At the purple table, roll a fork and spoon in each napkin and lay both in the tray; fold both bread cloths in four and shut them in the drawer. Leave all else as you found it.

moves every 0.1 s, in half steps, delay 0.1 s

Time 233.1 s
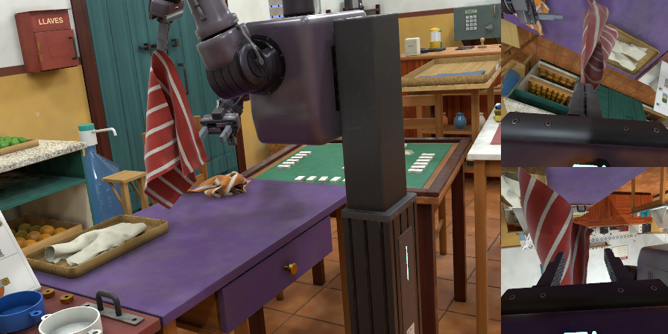C513 R461578667473526407596501472059e556523714 L439510643470593521471513405001e467449550

hold
hold
hold
hold
hold
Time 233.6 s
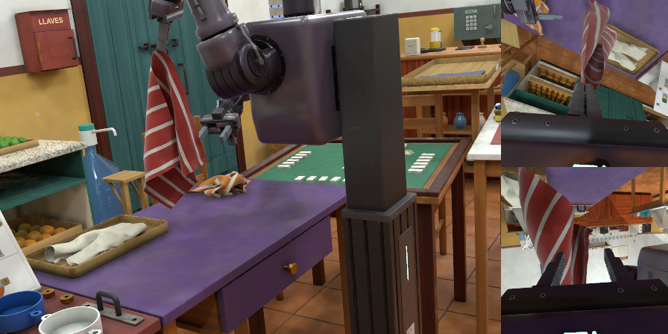C513 R461578667473526407596501472059e556523714 L439510643470593521471513405001e467449550

hold
hold
hold
hold
hold
hold
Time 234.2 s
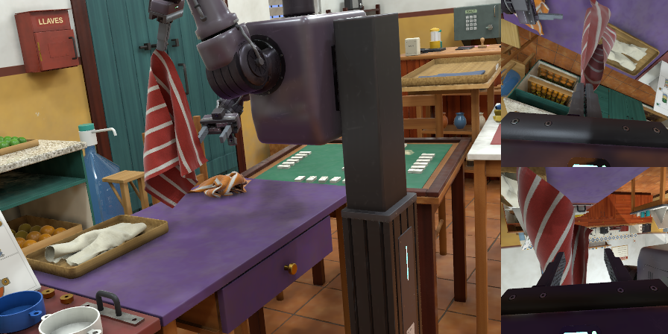C513 R461578667473526407596501472059e556523714 L439510643470593522471513405001e467449550

hold
R501498496
R502500488500506500500
R503504480500512500493
R507508470500518500500
R506510462500524500487
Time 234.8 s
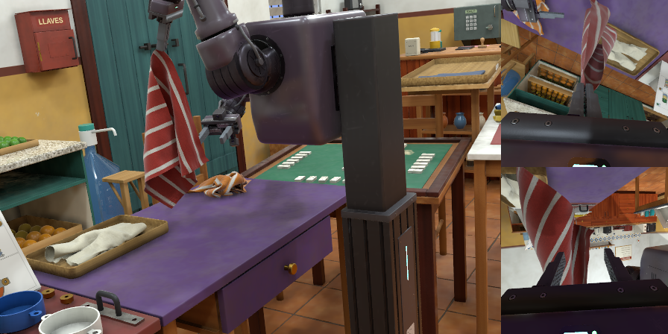C513 R461578665469526409595500468059e559525714 L439510643470593521471513405001e467449550

R505512457500528500500
R506512455500530500494
R504512455500530500500
R501512456500528500500
R491512456500518500500
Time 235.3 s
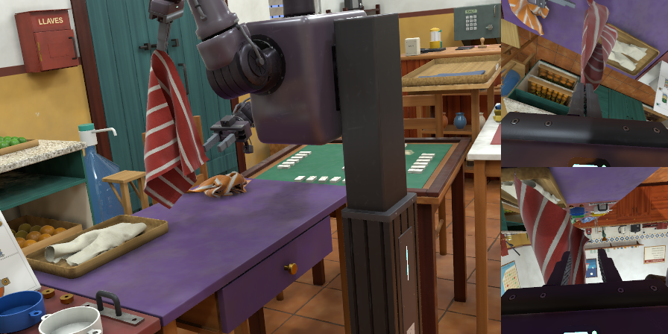C513 R462582653444526421581500442040e574529711 L439510643470593522471513405001e467449550

R480512456500508500500e473510505
R473512458e455510507
R473512462
R479510469
R487506476
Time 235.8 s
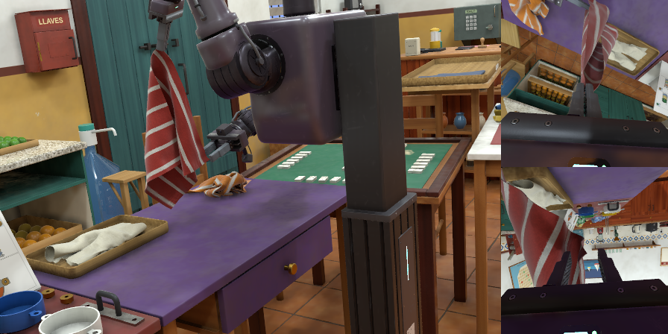C513 R456586642439526425578500437040e565533712 L439510643470593521471513405001e467449550

hold
R500500496
hold
hold
hold
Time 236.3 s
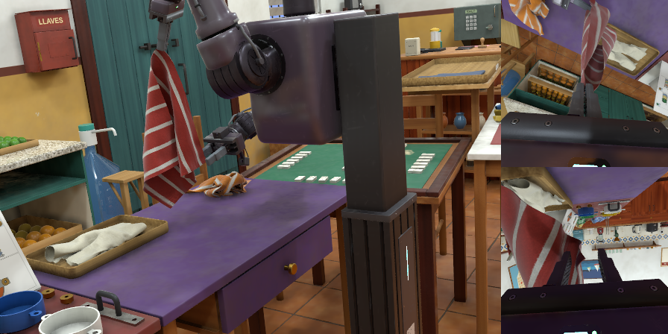C513 R455587641439526425578500437040e564533712 L439510643470593522471513405001e467449550

hold
hold
hold
R501498498500500500460
hold
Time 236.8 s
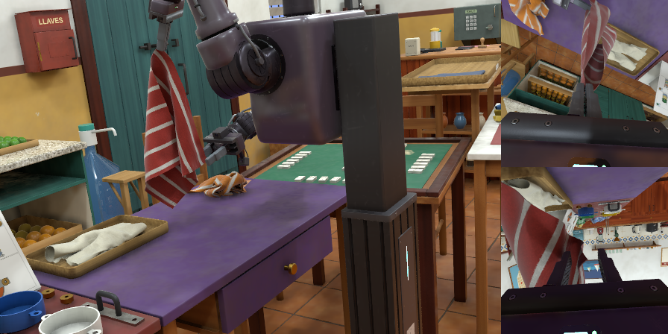C513 R455587641439526425578500437040e564533712 L439510643470593521471513405001e467449550

hold
hold
hold
hold
hold
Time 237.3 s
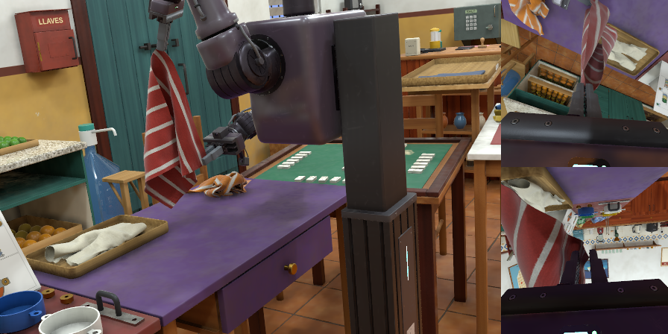C513 R455586641439526425578500437002e564533712 L439510643470593521471513405001e467449550

hold
hold
hold
hold
hold
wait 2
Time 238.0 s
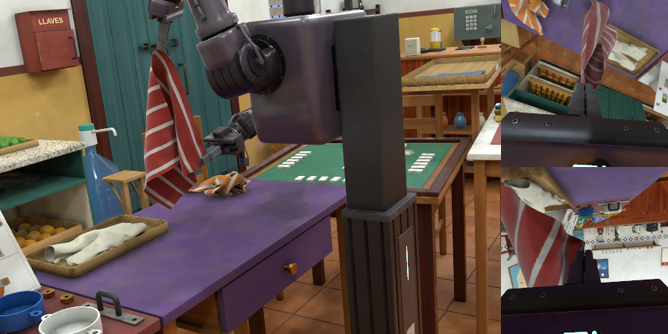C513 R455586641439526425578500437002e564533712 L439510643470593522471513405001e467449550

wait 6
R505492504504500500500 L497500490503498499500
R511486510510500495500 L495500483504492500500e479508492
R518476521515498493500 L493500474505486498500e470512489
R523470530521496491500 L489500466506480496500
R526466533525496490500 L488500464508478495500
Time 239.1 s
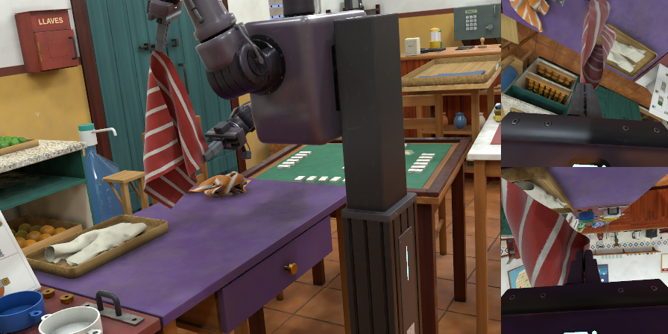C513 R458583645441535427578502438002e570528712 L437510640469593522479516404001e462451546

R527464536526498488500 L488500464508478495500
R527464538526498488500 L489500462508476495500
R525464535526496488500 L489500462508476495500
R520460527526498488500 L485504460509476493500
R514458520528500489500 L484508458509476493500
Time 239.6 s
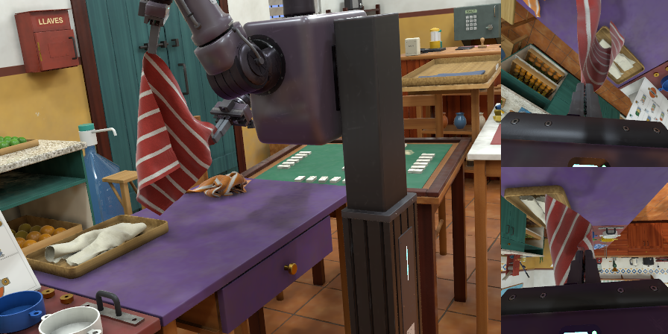C513 R465574654447555436580508441002e576521711 L434511631469593522500524403001e458453539

R507454509528502489500 L482512455508476490500
R504452501528504489500 L483514453509476488500
R503452499528504489500e466458506 L481514453510476489500
R504452501525504490500 L481514453510476491500
R504450501525504490500 L481514453510476491500
